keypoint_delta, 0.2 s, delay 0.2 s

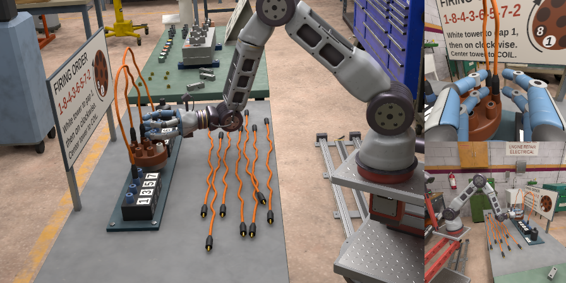R -242 629 1445, -98 -3 -20, -20 -2 98, 24, tips 18 -21 146, 18 20 146, -18 20 147, -18 -20 147. Base. Camera 773, -3 43 90, 100 8 0

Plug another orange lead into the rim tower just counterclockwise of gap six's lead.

R534475562525556463510548449t500501500i500500500m500501500r500499500 B500500500
